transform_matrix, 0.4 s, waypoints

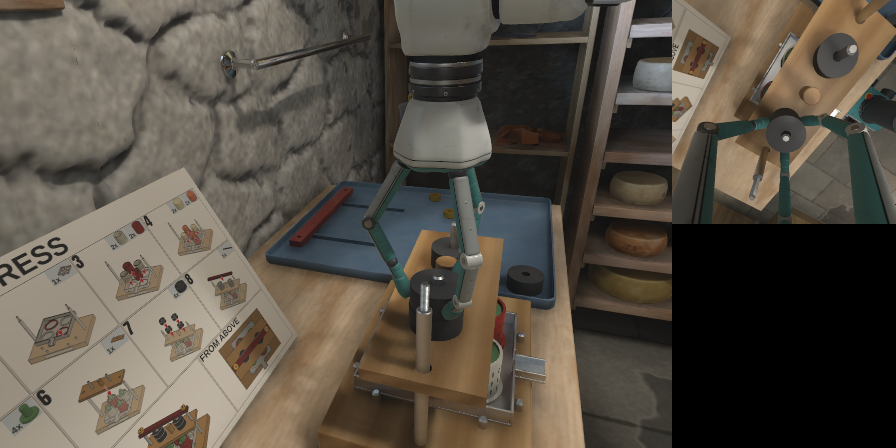R 570 221 178, 0 0 -100, -100 -2 0, 49, tips 0 -29 198, 28 17 199, -25 16 199. Base. Camera 531 621 453, 31 -85 -43, -95 -31 -6
matrix: 0.017 -1.000 0.001 0.570 -1.000 -0.017 0.001 0.221 -0.001 -0.001 -1.000 0.178; gripper: 0.049; thumb: 0.000 -0.029 0.198; index: 0.028 0.017 0.199; middle: -0.025 0.016 0.199
base: 0.000 0.000 0.000

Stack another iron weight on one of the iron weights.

matrix: 0.017 -1.000 0.002 0.568 -1.000 -0.017 0.002 0.220 -0.002 -0.002 -1.000 0.193; gripper: 0.054; thumb: 0.000 -0.032 0.198; index: 0.030 0.019 0.200; middle: -0.027 0.018 0.199
